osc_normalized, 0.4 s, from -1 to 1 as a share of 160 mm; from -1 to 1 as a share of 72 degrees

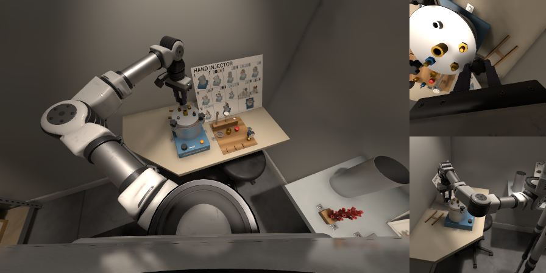R 759 102 188, 0 0 -100, 54 84 0, 30. Base. Head -1 55. Camera 242 -1 622, 57 -1 -82, -2 -100 0

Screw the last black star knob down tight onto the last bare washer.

[-0.001, 0.007, 0.000, 0.000, 0.000, -0.383, 1.00, 0.000, 0.000, 0.000, 0.000, 0.000]
